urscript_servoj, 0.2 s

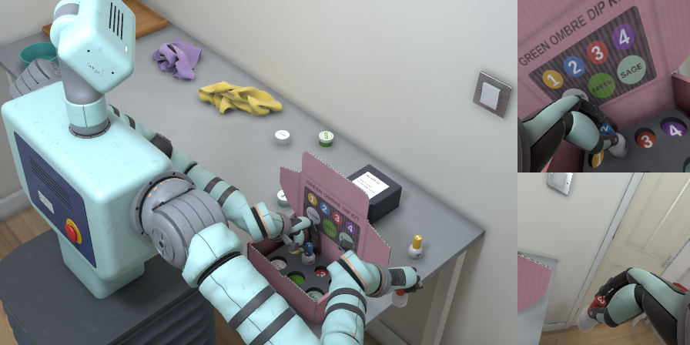R joints -2 69 -25 119 20 -63 122, 422 -395 945, 39 17 -90, 76 -62 21, 11, tips 13 25 105, 19 50 105, 3 48 105. L joints 44 -2 -75 66 14 -81 132, 438 -121 827, 20 -25 -95, -96 -23 -15, 11, tips 13 -27 104, 18 -50 105, 3 -51 105. Torso joints 359. Base. Camera -405 -879 2070, 50 56 -67, 74 -67 0
servoj([-0.0315, 1.2002, -0.4344, 2.0771, 0.3565, -1.0916, 2.1270]) # right
rq_move(219) # right
set_thumb([0.013, 0.025, 0.105]) # right
set_index([0.019, 0.050, 0.105]) # right
set_middle([0.003, 0.048, 0.105]) # right
servoj([0.7624, -0.0283, -1.3094, 1.1567, 0.2399, -1.4130, 2.3097]) # left
rq_move(220) # left
set_thumb([0.013, -0.027, 0.104]) # left
set_index([0.018, -0.050, 0.105]) # left
set_middle([0.003, -0.051, 0.105]) # left
set_torso([0.359])
set_base([0.000, 0.000, 0.0000])

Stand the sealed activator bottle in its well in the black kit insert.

servoj([-0.0319, 1.2010, -0.4338, 2.0783, 0.3573, -1.0922, 2.1273]) # right
rq_move(255) # right
set_thumb([0.016, 0.042, 0.099]) # right
set_index([0.017, 0.039, 0.101]) # right
set_middle([0.003, 0.045, 0.104]) # right
servoj([0.7839, -0.0250, -1.3393, 1.1494, 0.2644, -1.4111, 2.3360]) # left
rq_move(255) # left
set_thumb([0.013, -0.042, 0.099]) # left
set_index([0.017, -0.042, 0.102]) # left
set_middle([0.003, -0.042, 0.100]) # left
